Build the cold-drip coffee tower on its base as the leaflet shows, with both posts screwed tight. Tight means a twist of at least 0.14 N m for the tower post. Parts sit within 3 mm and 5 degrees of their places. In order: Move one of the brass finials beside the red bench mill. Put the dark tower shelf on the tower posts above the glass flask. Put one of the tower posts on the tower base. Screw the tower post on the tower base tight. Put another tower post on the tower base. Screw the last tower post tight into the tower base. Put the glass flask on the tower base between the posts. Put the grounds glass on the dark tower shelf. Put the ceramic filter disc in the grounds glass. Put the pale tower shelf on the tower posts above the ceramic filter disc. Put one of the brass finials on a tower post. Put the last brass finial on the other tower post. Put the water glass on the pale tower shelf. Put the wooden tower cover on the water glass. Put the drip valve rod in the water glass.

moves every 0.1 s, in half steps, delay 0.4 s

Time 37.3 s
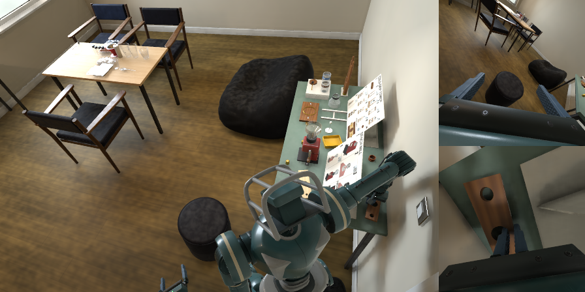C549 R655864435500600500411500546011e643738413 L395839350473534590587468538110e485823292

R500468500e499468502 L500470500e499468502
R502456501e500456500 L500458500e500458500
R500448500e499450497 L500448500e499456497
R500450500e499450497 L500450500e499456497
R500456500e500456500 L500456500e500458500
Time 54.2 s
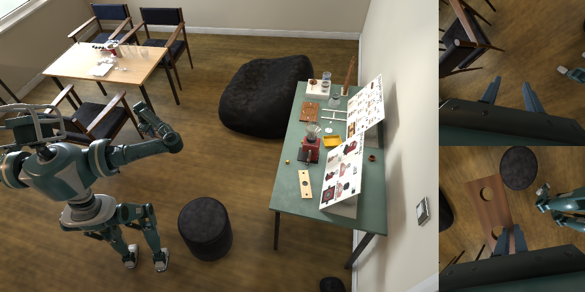C549 R362785526500600500457500409011e409738467 L195794549499594534539532414046e154771475

B560509451
B557509454
B553509457
B550508459
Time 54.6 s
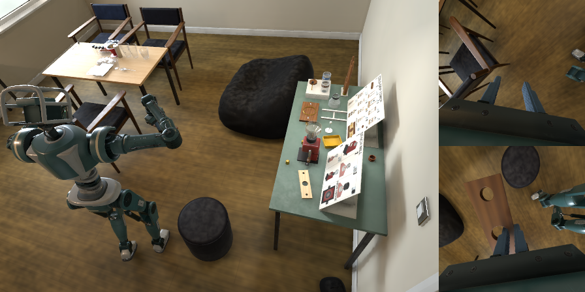C549 R370785540500600500443500418011e408738474 L210794591504594534524532408046e157771525

B546507462
B543507465
B539507469
B535506472
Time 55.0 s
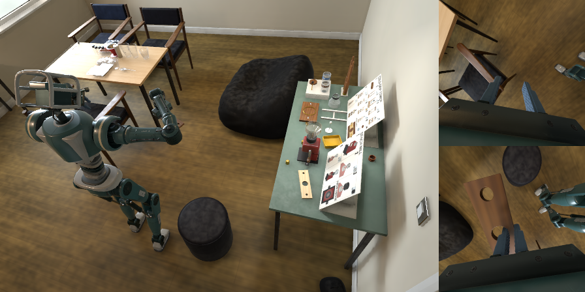C549 R379785551500600500432500427011e407738480 L228794625509594533510532406046e166771567

B530505476
B525505479
B520504483
B516503487
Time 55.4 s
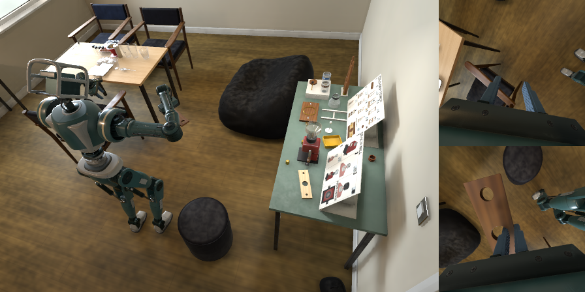C549 R388785559500600500423500436011e407738486 L247794650513594532499532405046e180771603

B512502490
B507501494
hold
B503501498
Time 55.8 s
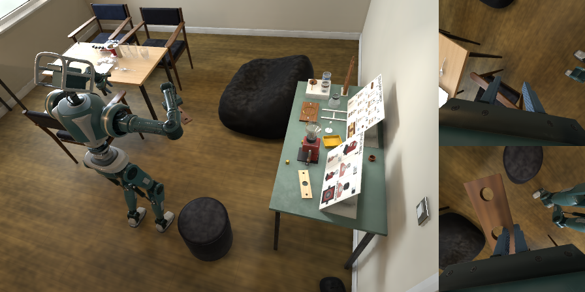C549 R393785562500600500420500440011e407738488 L257794661515594531493532405046e185771615

B508501494
B514501489
B519501485
B523502481
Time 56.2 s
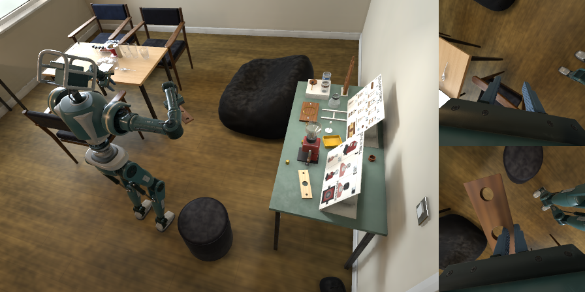C549 R394785563500600500419500442011e407738489 L261794665515594531492532406046e188771620

B528502477
B532502473
B537502470
B541503466
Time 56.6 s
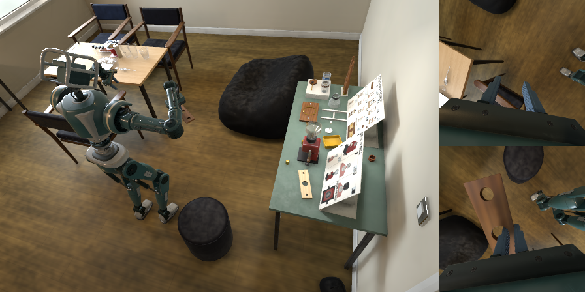C549 R397785564500600500417500444011e408738490 L267794670516594530489532406046e193771628

B545503463
B548503460
B552502457
B556502454
